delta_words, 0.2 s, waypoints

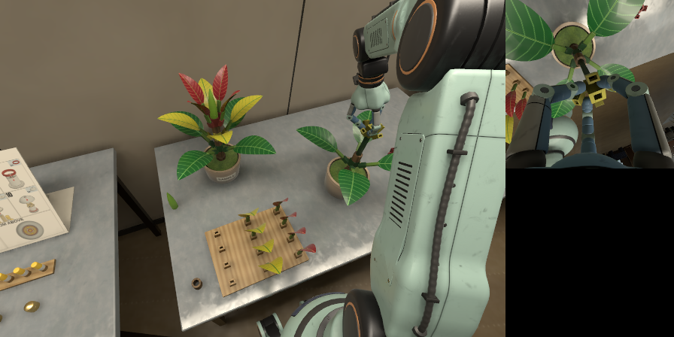R 351 492 531, 30 95 -11, 86 -32 -39, 25, tips 0 -15 142, 22 8 145, -21 7 145. Base. Head -20 53. Camera 811, 0 80 60, 100 0 0

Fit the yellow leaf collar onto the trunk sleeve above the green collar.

R down 20 close 15t500500500i488498495m513498496 B500500500
